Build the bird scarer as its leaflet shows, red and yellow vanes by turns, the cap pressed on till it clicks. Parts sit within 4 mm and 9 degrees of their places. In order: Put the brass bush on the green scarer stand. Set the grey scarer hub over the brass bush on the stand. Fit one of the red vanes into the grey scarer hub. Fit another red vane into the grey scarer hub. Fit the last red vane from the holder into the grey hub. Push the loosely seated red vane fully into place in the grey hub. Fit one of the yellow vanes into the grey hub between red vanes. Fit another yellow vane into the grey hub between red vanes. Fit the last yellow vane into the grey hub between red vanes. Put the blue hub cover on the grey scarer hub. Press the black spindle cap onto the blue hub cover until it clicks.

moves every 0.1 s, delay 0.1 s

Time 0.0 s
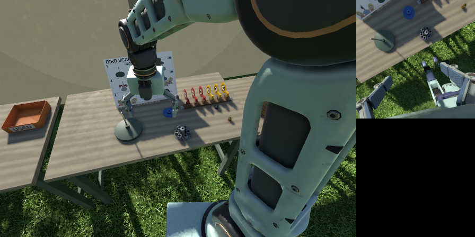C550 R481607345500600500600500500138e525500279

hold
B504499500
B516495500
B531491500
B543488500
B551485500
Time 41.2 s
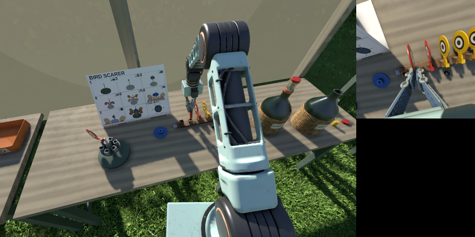C550 R521663406500600500597500525005e526540336

R483492490500507501500
R472486484499511501500
R464483480498515501500
R460482478497517502500
R459482477497517502500
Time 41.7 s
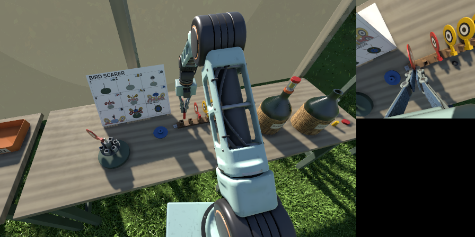C550 R510658399498600499600502508005e520534331

R459483477498517502500
R458484477498518502500
R458485477497518501500
R459486477497517501500
R458488477497517502500
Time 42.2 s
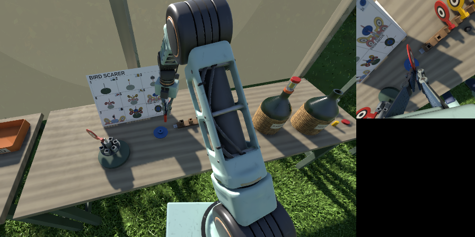C550 R487649387494600497597505475005e510526321

R459489477497517502500
R459491477496518501500
R459493477496517501500
R458495477497517501500
R458497478497518502500
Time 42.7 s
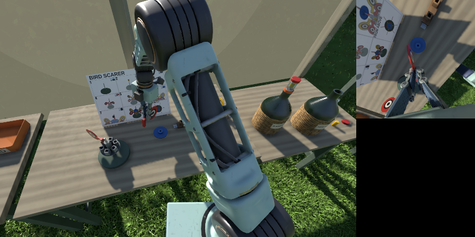C550 R464643374491599494583504444005e500524313

R459501478497518502500
R460504478496517501500
R462507478496516501500
R466510481497514501500
R475508487498510501500
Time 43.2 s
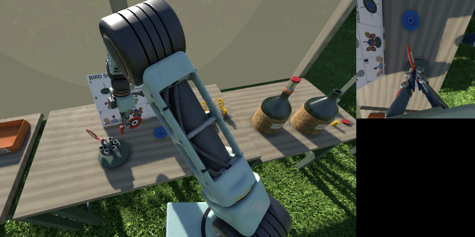C550 R442645362486599491560501420005e490525307

R484506491498506501500e489506495
R493503496499503501500e493503497
Re498500499
hold
hold
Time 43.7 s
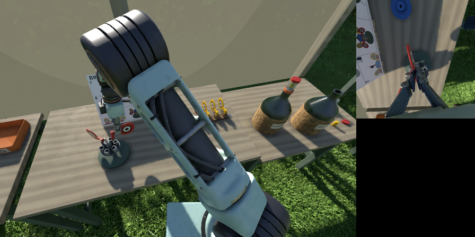C550 R434647358484598491551500414005e485528305

R501504499
R503507499500501500500
R503507499
R501505500
R500505500
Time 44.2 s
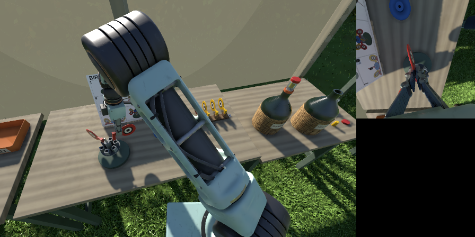C550 R435650358484598491551500414005e485528305

R500505500
R500506500
R500505500
R500503501
R500501500
